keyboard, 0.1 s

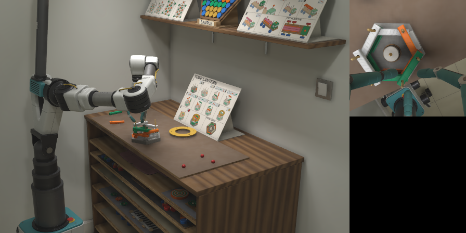R -181 734 2146, 0 100 0, -40 0 -92, 37, tips 0 -26 199, 21 13 199, -21 13 199. Base. Camera 863, 0 32 95, 100 0 0

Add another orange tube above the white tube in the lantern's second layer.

> a11 r1 w20 q2
